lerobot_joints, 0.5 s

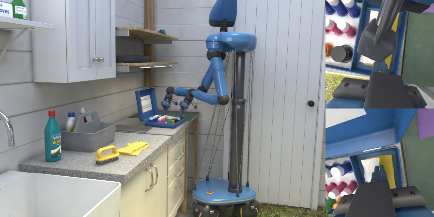R joints -40 23 76 -4 -84 44, 513 125 53, 24 11 -96, -6 -99 -13, 2. L joints -29 -23 124 -18 -80 24, 370 133 61, 46 10 -88, -5 -99 -13, 2. Torso joints 785. Base. Camera -272 3079 538, 26 -96 -14, -97 -26 1
{"right_j1.pos": -39.6, "right_j2.pos": 22.7, "right_j3.pos": 75.7, "right_j4.pos": -3.6, "right_j5.pos": -83.6, "right_j6.pos": 43.8, "right_grip.pos": 2, "left_j1.pos": -29.0, "left_j2.pos": -22.6, "left_j3.pos": 124.3, "left_j4.pos": -18.2, "left_j5.pos": -80.0, "left_j6.pos": 23.8, "left_grip.pos": 2, "t1.pos": 785.2, "forward.pos": 0.0, "left.pos": 0.0, "turn_left.pos": 0.0}

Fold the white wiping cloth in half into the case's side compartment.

{"right_j1.pos": -37.8, "right_j2.pos": 20.4, "right_j3.pos": 76.2, "right_j4.pos": -2.7, "right_j5.pos": -81.4, "right_j6.pos": 42.2, "right_grip.pos": 0, "left_j1.pos": -33.4, "left_j2.pos": -21.3, "left_j3.pos": 120.3, "left_j4.pos": -19.9, "left_j5.pos": -79.3, "left_j6.pos": 28.6, "left_grip.pos": 0, "t1.pos": 785.2, "forward.pos": 0.0, "left.pos": 0.1, "turn_left.pos": 0.0}
